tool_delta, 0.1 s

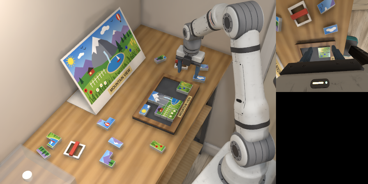R 218 1056 1117, 0 100 1, 89 0 -46, 67. Base. Camera 1136, 0 73 69, 100 0 0

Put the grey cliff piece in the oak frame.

R547488494500502502500 B500500500
